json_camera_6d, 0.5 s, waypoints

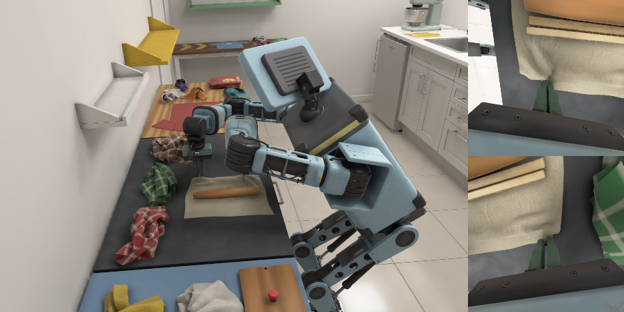R -139 69 1537, 4 87 49, -100 7 -4, 7. L 47 61 1533, 4 88 47, -100 1 6, 2. Base. Camera 1600, -4 -88 -46
{"right": {"position": [-0.139, 0.069, 1.537], "rotation": [0.072, 0.485, -0.872, -0.996, 0.074, -0.041], "gripper": 0.007}, "left": {"position": [0.047, 0.061, 1.533], "rotation": [-0.051, 0.470, -0.881, -0.998, 0.011, 0.064], "gripper": 0.002}, "base": [0.000, 0.000, 0.000]}

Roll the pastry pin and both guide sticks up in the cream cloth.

{"right": {"position": [-0.139, 0.057, 1.502], "rotation": [0.072, 0.485, -0.871, -0.996, 0.074, -0.041], "gripper": 0.007}, "left": {"position": [0.048, 0.047, 1.502], "rotation": [0.016, 0.469, -0.883, -0.999, 0.043, 0.004], "gripper": 0.003}, "base": [0.000, 0.000, 0.000]}
